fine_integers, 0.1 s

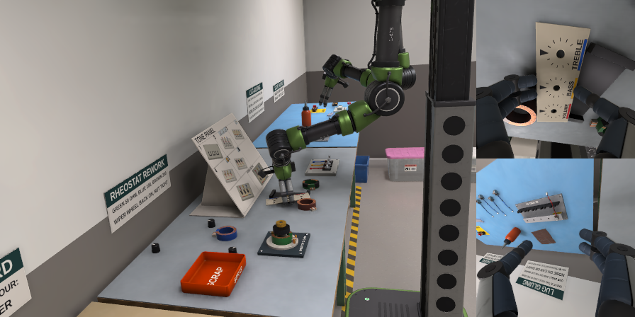R 341 -558 230, 31 -39 -87, 23 91 -33, 73, tips 0 -46 145, 12 44 147, -12 44 146. L 405 206 6, -9 -5 -99, 25 -97 3, 50, tips 0 34 131, 12 -33 133, -12 -33 133. Base. Camera 125 1587 572, 30 -91 -28, -96 -28 -9
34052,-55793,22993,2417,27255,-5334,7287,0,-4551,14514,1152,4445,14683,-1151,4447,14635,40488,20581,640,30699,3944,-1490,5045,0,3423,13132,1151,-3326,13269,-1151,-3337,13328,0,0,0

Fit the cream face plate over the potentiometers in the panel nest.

34066,-55790,22999,2415,27256,-5338,7354,0,-4500,14498,1152,4452,14664,-1151,4518,14615,40514,20632,831,30726,3953,-1517,3545,0,3005,13105,1152,-3065,13275,-1151,-3079,13286,1,1,-1
